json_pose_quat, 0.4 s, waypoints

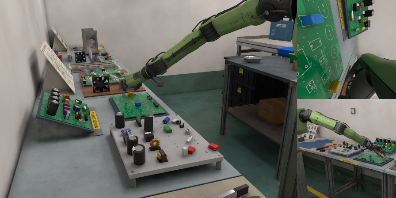R 322 -765 15, -17 -73 -67, 97 -24 2, 22, tips 15 21 124, 15 72 126, 7 44 74, -10 40 66. Base. Camera 954 384 414, -51 -79 -33, -84 55 -2
{"arm": {"position": [0.322, -0.765, 0.015], "rotation": [0.257, 0.722, 0.558, -0.318], "gripper": 0.022, "thumb": [0.015, 0.021, 0.124], "index": [0.015, 0.072, 0.126], "middle": [0.007, 0.044, 0.074], "ring": [-0.010, 0.040, 0.066]}, "base": [0.000, 0.000, 0.000]}

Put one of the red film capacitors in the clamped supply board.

{"arm": {"position": [0.323, -0.765, 0.087], "rotation": [0.256, 0.721, 0.559, -0.319], "index": [0.015, 0.072, 0.125]}}
